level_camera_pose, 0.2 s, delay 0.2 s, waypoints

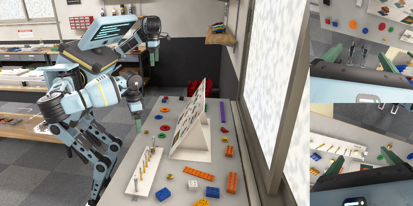R -108 471 842, 0 100 6, -27 -5 96, 110. L -15 282 1236, 0 100 0, -21 0 -98, 110. Base. Camera 638, -2 41 91, 100 5 0
R473618460500600506473495596110 L496571559500600500479500402110 B500500500

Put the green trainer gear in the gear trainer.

R475616461500600501470499595110 L496570559500600500479500402110
